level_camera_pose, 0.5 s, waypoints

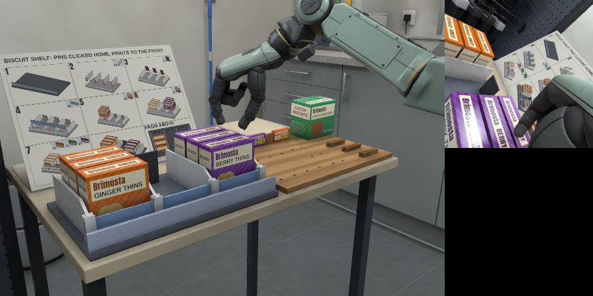R 19 211 844, -15 98 14, -97 -17 15, 13, tips 19 34 149, 20 80 150, 7 52 90, -14 48 79. Base. Camera 1151, 0 31 95, 100 1 0
R505553461485598514403483515013t500500500i500500500m500500500r500500500 B500500500

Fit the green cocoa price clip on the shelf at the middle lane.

R505555477485598516412479544010t501504499i501496499
